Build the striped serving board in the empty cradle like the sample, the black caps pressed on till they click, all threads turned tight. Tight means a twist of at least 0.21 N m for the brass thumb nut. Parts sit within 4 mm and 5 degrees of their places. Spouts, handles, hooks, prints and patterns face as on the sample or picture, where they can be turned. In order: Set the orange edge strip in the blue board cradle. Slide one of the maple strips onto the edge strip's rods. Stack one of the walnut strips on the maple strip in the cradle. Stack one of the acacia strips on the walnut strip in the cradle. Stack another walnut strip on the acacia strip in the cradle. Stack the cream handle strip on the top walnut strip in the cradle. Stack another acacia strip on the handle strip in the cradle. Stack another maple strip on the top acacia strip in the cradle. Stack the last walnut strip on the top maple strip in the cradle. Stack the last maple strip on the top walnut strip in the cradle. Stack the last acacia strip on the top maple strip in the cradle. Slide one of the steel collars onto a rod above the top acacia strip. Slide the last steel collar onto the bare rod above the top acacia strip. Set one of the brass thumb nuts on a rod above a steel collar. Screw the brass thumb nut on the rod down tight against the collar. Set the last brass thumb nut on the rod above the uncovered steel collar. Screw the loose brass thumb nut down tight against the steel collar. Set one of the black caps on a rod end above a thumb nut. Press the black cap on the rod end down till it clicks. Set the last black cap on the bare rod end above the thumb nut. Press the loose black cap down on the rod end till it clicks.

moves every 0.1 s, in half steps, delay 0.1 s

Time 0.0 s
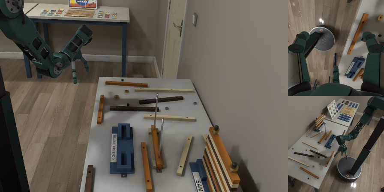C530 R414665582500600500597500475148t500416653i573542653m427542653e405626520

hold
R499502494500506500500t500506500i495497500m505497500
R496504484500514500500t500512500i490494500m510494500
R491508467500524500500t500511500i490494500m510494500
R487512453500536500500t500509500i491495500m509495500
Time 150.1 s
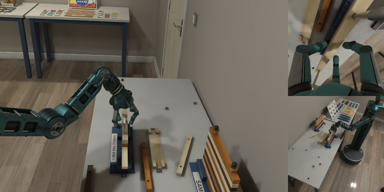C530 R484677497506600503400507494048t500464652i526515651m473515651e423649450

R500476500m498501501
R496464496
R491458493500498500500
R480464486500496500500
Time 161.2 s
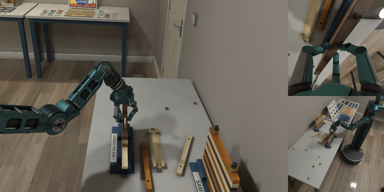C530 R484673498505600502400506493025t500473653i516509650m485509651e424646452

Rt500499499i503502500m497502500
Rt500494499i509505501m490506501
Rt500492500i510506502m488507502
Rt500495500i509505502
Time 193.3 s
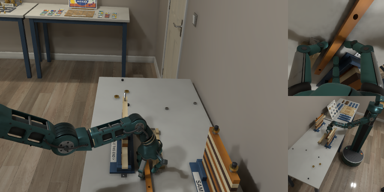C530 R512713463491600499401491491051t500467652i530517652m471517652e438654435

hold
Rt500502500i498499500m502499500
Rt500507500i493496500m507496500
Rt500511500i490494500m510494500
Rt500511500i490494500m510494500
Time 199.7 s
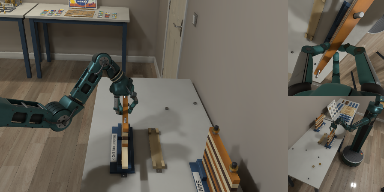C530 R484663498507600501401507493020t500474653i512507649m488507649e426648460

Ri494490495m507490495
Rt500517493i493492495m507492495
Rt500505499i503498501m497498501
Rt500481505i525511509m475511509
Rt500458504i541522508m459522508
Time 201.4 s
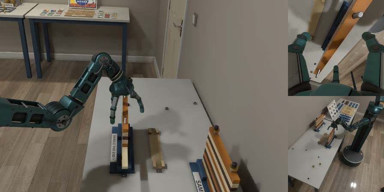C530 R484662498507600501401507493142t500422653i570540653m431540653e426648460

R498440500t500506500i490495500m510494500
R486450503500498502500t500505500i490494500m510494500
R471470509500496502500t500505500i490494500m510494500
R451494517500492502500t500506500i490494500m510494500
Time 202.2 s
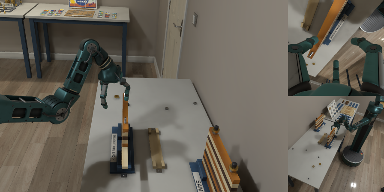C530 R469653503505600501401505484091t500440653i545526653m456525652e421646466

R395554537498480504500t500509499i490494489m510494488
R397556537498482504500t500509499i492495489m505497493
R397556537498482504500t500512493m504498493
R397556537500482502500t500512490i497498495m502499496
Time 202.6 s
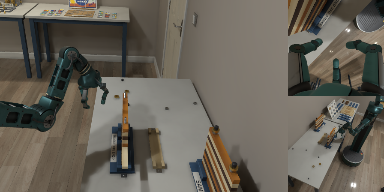C530 R443666512503600501405503469062t500453652i531518642m469518642e403660467

R399556534500482502500t500510490
R405552532500484504500t500505494
R412548529498484504500t500503496
R428540525500486502500t500502499i499499499m502499499
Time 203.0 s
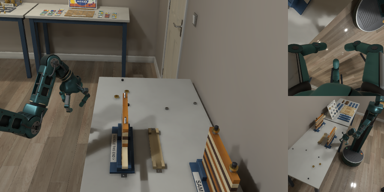C530 R424677519501600501409501458051t500465641i528516638m471517638e392665466

R444532520500490502500t500502501i495497497m506496497
R459522514500494502500t500500499i501500500m500500499
R475514509500496502500t500500498m498501501
R488506505
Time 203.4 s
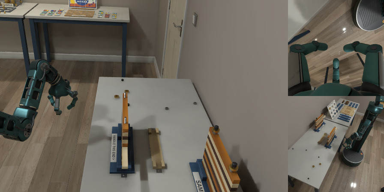C530 R410685524500600500413500450046t500467640i527515637m473515637e384668465

Rt500500499
R500500500
hold
hold
B505500500
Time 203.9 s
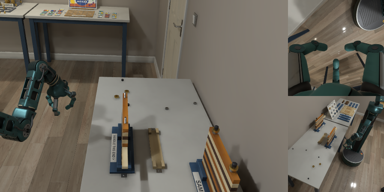C530 R409685524499600500414500450050t500467638i529517638m471517638e384669465

B513500500
B523500500
B531500500
B540500500
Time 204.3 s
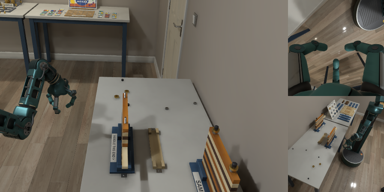C530 R409685529499600501414500450050t500467638i529517638m471517638e384669470

R500502504 B547500500
B553500500
B558500500
B563500500
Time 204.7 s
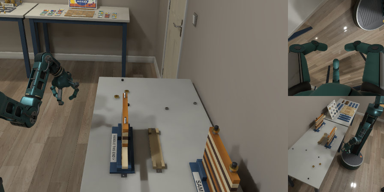C530 R408685553499600500414500450050t500467638i529517638m471517638e383669497

B566500500
B568500500
B568500500
B567500500
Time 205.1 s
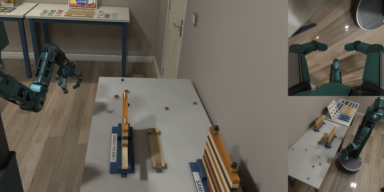C530 R406685579499600500414500450050t500467638i529517638m471517638e381669519

B565500501
B562500501
B558500500
B552500500
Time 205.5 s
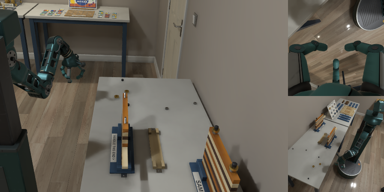C530 R404686611499600500414500450050t500467638i529517638m471517638e379668554

B545500500
B538500500
B530500500
B521500500
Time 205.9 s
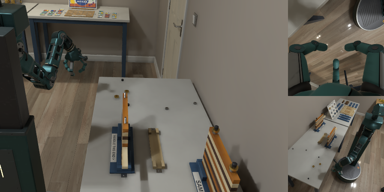C530 R403686629499600500414499450050t500467638i529517638m471517638e379668569

B512500500
B504500499
B502500495
B504500488
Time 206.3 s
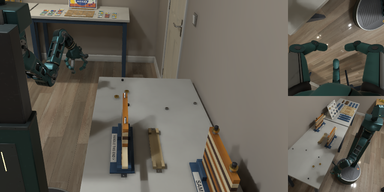C530 R403686635499600500414499450050t500467638i529517638m471517638e379668575

B508500481
B511500474
R502502504 B515500468
B517500462
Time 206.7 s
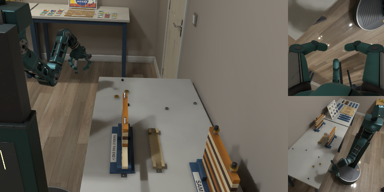C530 R410685636500600500411500454050t500467638i529517638m471517638e382669577

B520499455
B522499449
B524499446
B527499441
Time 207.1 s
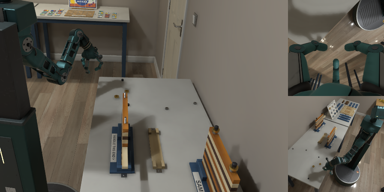C530 R428685637500600500406500467050t500467638i529517638m471517638e393668583

R502500500 B529498435
B530498431
B532498428
B533498426
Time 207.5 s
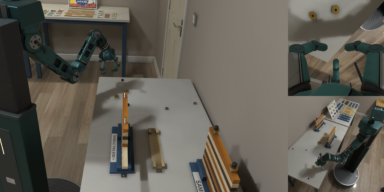C530 R455685635500600500401500486050t500467638i529517638m471517638e410668589

B535497421
B536497419
B536497420
B537497418
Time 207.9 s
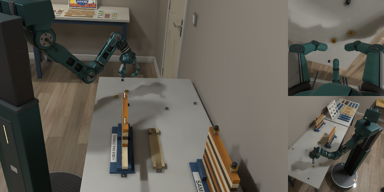C530 R490685624500600500401500513050t500467638i529517638m471517638e437668592

B537497418
B537497418
B536497419
B536497419
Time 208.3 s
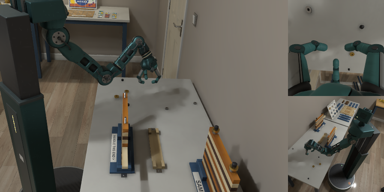C530 R516685608500600501406500534050t500467638i529517638m471517638e454668589

R500500498 B536497421
B535497424
B533497428
B531497430
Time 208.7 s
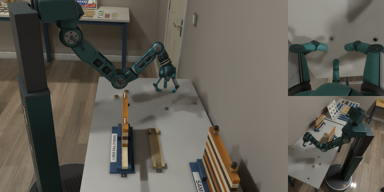C530 R540685584500600501417499556050t500467638i529517638m471517638e475668581

B529497435
B528498440
B526498445
R500500502 B523498448
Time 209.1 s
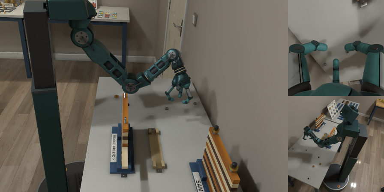C530 R555685560500600501431499572050t500467638i529517638m471517638e491668571

B521498453
B518498459
B516498465
B513499472
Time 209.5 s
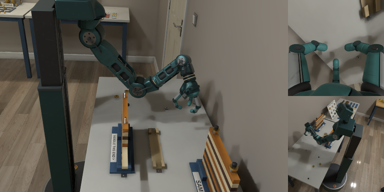C530 R562685541500600501443499582050t500467638i529517638m471517638e501668561

B510499478
R498500502 B507499483
R498498504 B504499488
hold
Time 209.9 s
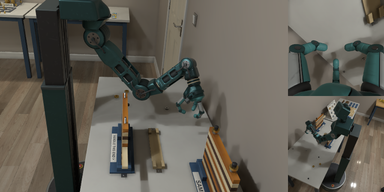C530 R565685532500600501448499586050t500467638i529517638m471517638e505669556

hold
R502502518500498500500 B500500500
R508504537500494500500
R516508563500490500500
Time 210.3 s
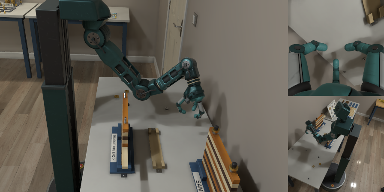C530 R566685533500600501448500586050t500467638i529517638m471517638e505669557

R521512586500486500500
R523514604500484500500
R526516616500482500500
R528514622500480500500
